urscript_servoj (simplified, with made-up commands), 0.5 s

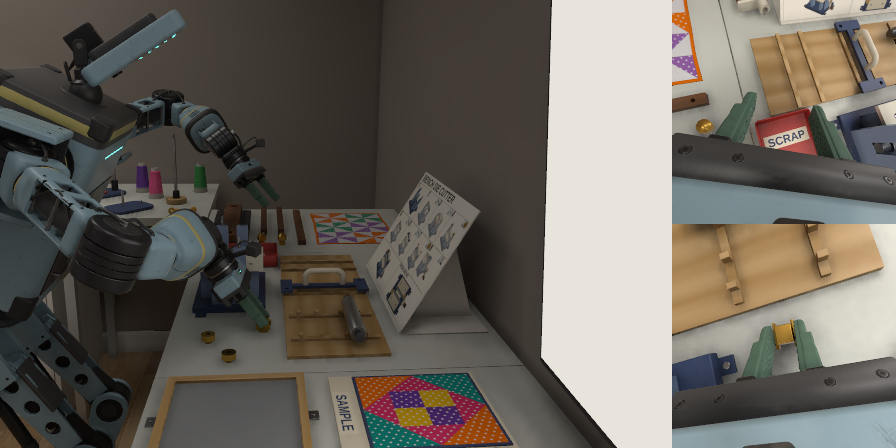R joints 96 54 -96 128 -150 77 89, 489 -232 29, 59 -5 -80, -9 -100 0, 24. L joints 142 68 -123 131 55 -43 -127, 512 242 169, 63 -31 -71, -44 -90 -1, 61. Torso joints 408. Base. Camera 491 -1409 554, 12 96 -26, 99 -12 2
right: servoj([1.6808, 0.9507, -1.6700, 2.2305, -2.6216, 1.3408, 1.5490])
right: rq_move(200)
left: servoj([2.4761, 1.1801, -2.1550, 2.2820, 0.9599, -0.7507, -2.2110])
left: rq_move(114)
set_torso([0.408])
set_base([0.000, 0.000, 0.0000])

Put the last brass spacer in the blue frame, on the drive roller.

right: servoj([1.7250, 0.9618, -1.6267, 2.2714, -2.5473, 1.3893, 1.5237])
right: rq_move(255)
left: servoj([2.4760, 1.1810, -2.1552, 2.2824, 0.9599, -0.7504, -2.2114])
